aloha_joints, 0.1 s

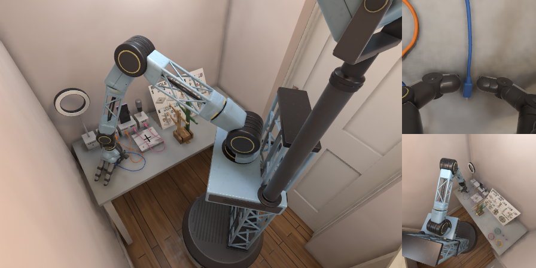R joints 8 57 9 103 -21 19 -60, 711 -10 803, 4 1 -100, 24 97 2, 21, tips 0 -23 157, 30 124 157, 0 21 160, -30 123 158. Torso joints 618. Camera 182 620 1902, 6 -66 -74, -98 -16 7
[0.136, 0.993, 0.151, 1.803, -0.363, 0.331, -1.046, 0.14, 0.000, -0.023, 0.157, 0.030, 0.124, 0.157, 0.000, 0.021, 0.160, -0.030, 0.123, 0.158, 0.618]

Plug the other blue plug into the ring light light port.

[0.138, 0.995, 0.152, 1.802, -0.363, 0.330, -1.047, 0.11, 0.000, -0.020, 0.157, 0.030, 0.124, 0.157, 0.000, 0.018, 0.160, -0.030, 0.125, 0.157, 0.618]
